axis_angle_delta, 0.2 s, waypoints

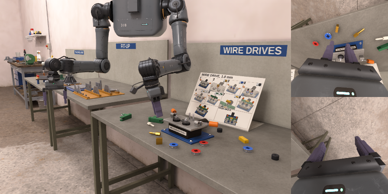R 407 -367 137, 4 1 -100, 65 -76 2, 94. L 490 248 145, -10 20 -97, -89 -45 0, 36. Base. Camera 1501 505 442, -93 -29 -21, -30 95 -1

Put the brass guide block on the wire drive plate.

right position: 0.0 0.0 0.0
left position: 0.4 0.2 -2.9; rotation: -0.02 0.02 -1.00 0.6; gripper: 2.8
base: 0.0 0.0 0.0
